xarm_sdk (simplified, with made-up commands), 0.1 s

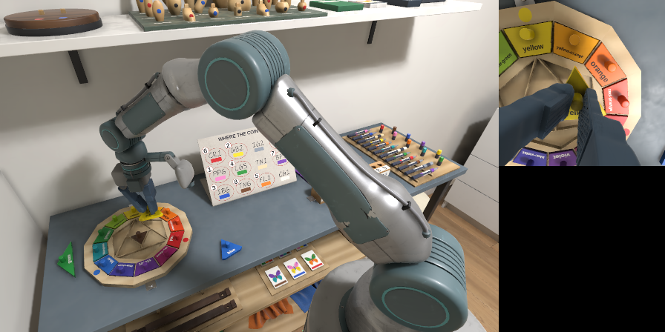R 649 124 899, -4 -4 -100, -74 -67 5, 11. Base. Camera 68 364 1467, 53 -61 -59, -75 -66 1
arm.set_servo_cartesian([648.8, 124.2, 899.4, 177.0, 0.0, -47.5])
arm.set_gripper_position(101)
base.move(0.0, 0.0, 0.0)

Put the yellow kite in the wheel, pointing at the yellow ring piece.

arm.set_servo_cartesian([670.1, 161.8, 881.8, 177.4, 0.0, -43.0])
arm.set_gripper_position(76)
base.move(0.0, 0.1, 0.0)
